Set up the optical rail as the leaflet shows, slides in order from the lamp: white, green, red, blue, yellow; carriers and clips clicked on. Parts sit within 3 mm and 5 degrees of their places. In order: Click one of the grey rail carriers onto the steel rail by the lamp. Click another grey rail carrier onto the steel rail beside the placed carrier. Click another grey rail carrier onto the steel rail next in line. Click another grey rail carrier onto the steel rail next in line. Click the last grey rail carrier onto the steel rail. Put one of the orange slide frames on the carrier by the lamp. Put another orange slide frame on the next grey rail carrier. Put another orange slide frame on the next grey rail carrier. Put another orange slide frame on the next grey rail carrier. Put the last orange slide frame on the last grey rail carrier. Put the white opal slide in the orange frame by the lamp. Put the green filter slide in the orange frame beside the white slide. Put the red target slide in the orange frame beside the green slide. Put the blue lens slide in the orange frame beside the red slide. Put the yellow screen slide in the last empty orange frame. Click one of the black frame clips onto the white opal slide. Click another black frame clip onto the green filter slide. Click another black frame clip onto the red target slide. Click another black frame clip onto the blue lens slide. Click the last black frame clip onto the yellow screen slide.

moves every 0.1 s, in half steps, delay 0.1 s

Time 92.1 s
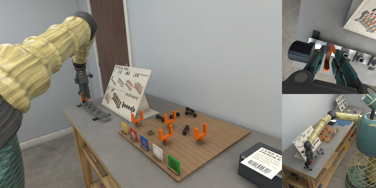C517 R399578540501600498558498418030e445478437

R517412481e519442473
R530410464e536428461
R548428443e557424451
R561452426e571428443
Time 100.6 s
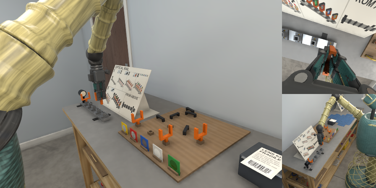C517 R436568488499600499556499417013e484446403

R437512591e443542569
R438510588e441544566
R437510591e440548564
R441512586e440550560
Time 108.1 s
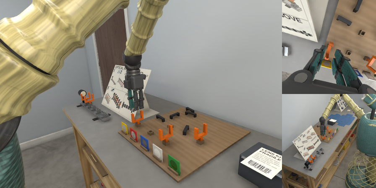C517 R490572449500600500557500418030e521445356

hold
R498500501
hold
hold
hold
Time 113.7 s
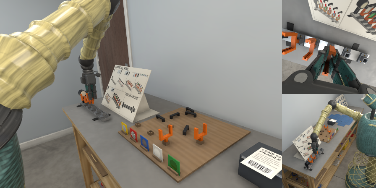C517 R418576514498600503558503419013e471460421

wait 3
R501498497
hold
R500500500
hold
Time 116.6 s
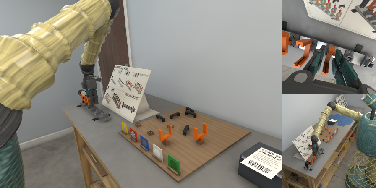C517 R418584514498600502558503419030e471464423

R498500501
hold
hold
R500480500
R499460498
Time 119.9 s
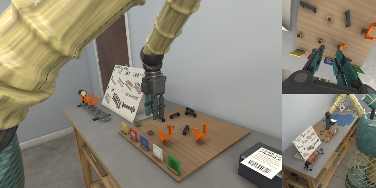C517 R513570412499600501555502417036e535453307

R528512473e505514472
R514510485e503508489
R506506494e502502499
R502502499497502499500e500498504
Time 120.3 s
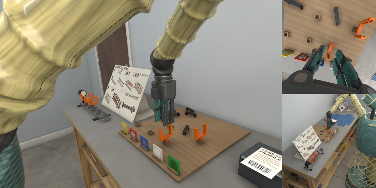C517 R519572406499600501555501417036e536456302

hold
hold
hold
hold
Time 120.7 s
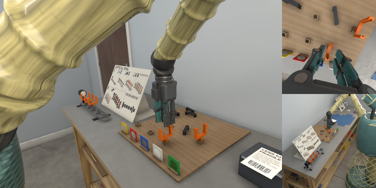C517 R519573406500600500555500416036e536456303

R498498501
hold
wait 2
R500512500
R499528498
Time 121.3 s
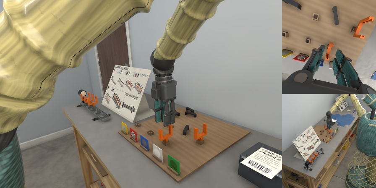C517 R519573406500600500555500416036e536456303

R499542498e509514516
R500550500502498499500e512518521
R500550500e512516521
R498542501e509512520
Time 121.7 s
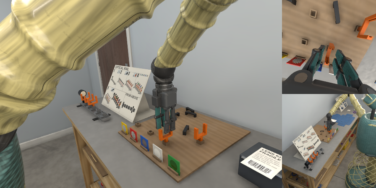C517 R519583406500600500555500417036e538459308

R497530499e506510515
R499518498e504506507
Re502504503
R498502501
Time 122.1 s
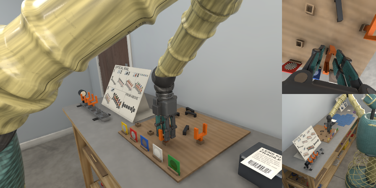C517 R519589405500600500555500417036e539460310

hold
R498498501500500500464
hold
hold
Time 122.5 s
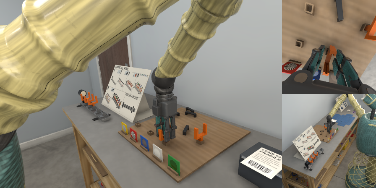C517 R519589406500600500555500417024e539460310

R500500500
hold
hold
R498490501
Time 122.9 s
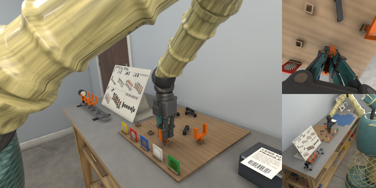C517 R519589406500600500555500417013e539460310

R498476501
R495458503e490486483
R490444510e488480486
R467448535e484470525
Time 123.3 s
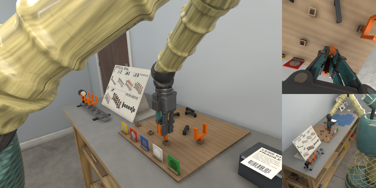C517 R518580406500600501555501417013e537457307

R442462560e480462569
R425478575e477464593
R421484579e475470602
R421490579e473474605
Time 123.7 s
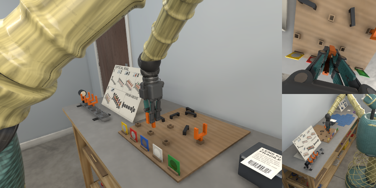C517 R504574422501600499555499417013e531449327

R423496578e471482602
R422498581501498502500e468486601
R422498581e464490599
R422498581e461492598
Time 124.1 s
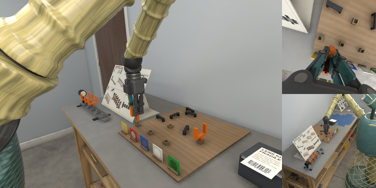C517 R487573439500600499556499417013e524445350

R422500581e459496594
R422498581e458498588
R422498581503498501500e454502586
R424498580e453506584
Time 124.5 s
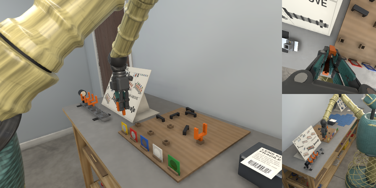C517 R469573457500600500557500418013e513444371

R421498579e451508581
R422500581e449510580
R422500581e446514579
R422498581e446516575
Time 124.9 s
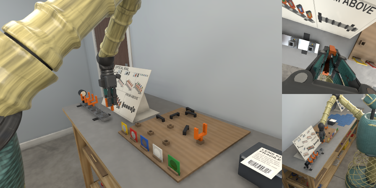C517 R452573475500600500557500418013e502447389

R422500581504498502500e444520571
R427502578e444522567
R432504571e448524562
R444504559e457522550
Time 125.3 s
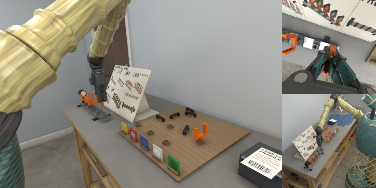C517 R435573491499600501558501418013e489451404

R457508545e467520539
R475510528
R487510514
R496506505
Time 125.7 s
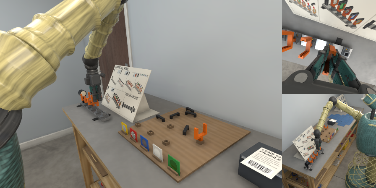C517 R429575498499600501558501418013e484455411

R498502501
hold
hold
R500510500
R498520501498498501500
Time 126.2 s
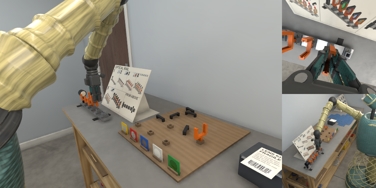C517 R429576499499600501558502418013e483455411

R498522501
R500518500
R499518498
R499520498
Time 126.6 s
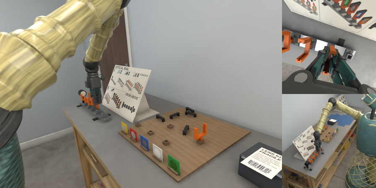C517 R429580499499600500558501419013e483458413

R498522501
R498518501e503512505
R498508501e504508502
Re503504501
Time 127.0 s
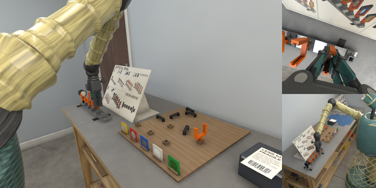C517 R429584499499600500558501419013e483459414

hold
hold
R498502501
R498500501501500502516
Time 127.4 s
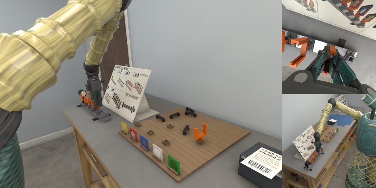C517 R429584499499600500558501419013e483459414

hold
hold
hold
hold
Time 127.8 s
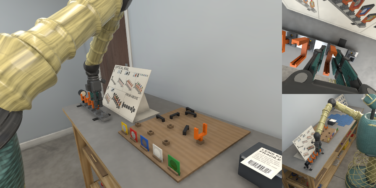C517 R428584499498600501558502419030e483459414

R500498500
hold
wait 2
R500482500
R500460500
